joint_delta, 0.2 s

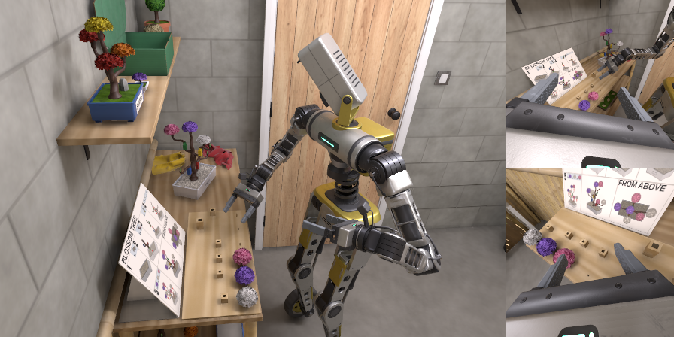R joints -2 36 -33 128 5 -53 -151, 416 -122 150, 75 32 -58, 39 -92 0, 86. L joints -10 40 41 122 -58 86 -67, 327 274 384, 35 -92 -19, -91 -28 -31, 110. Torso joints 476. Base. Camera 861 902 1034, -39 -77 -51, -90 43 3

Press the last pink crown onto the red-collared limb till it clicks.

R534434418433433515512500 L500500499500500500499500 B500500500
